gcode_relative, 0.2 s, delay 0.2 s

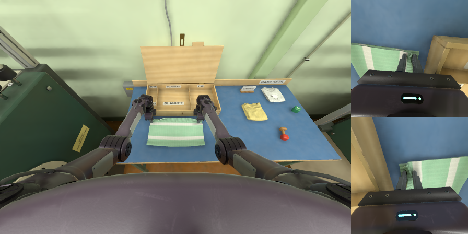R 578 -170 26, -9 0 -100, -100 0 9, 16. L 578 179 27, -10 0 -100, 100 0 -10, 16. Base. Head 0 57. Camera 127 0 785, 54 0 -84, 0 -100 0

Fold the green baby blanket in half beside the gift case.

T1 G91 G1 X5.7 Y0.1 Z2.0 A0.0 B-1.2 C0.0 S16.0
T2 G91 G1 X5.7 Y-0.3 Z1.0 A0.0 B-1.5 C0.1 S16.4
